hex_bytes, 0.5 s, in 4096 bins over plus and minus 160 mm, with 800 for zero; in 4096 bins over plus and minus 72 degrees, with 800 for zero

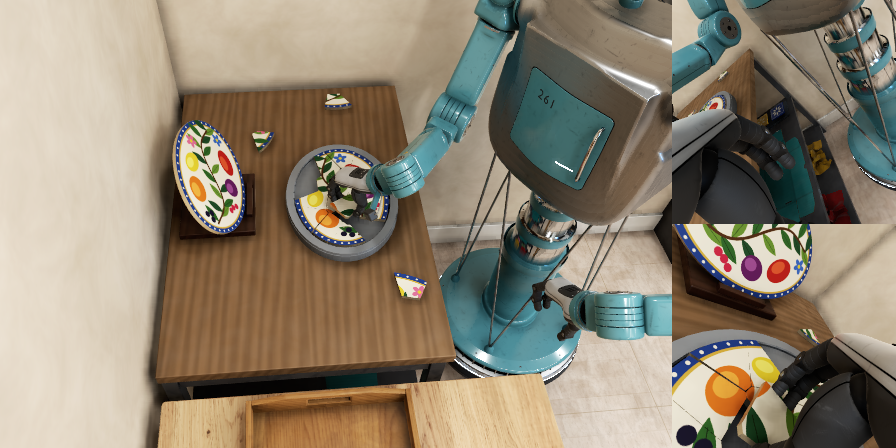R 39 1045 892, -10 99 11, -72 -14 67, 42, tips 15 15 124, 24 74 125, 7 71 125. L 417 990 568, 0 100 0, 32 0 -95, 52, tips 15 -13 124, 24 -80 126, 6 -80 126. Base. Camera 1107, 1 78 62, 100 -2 0

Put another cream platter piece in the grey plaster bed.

7FF7D680F800800800B6E8008008008008008007F77F07FD80080080080080080072D800800800800800800800800800800800800
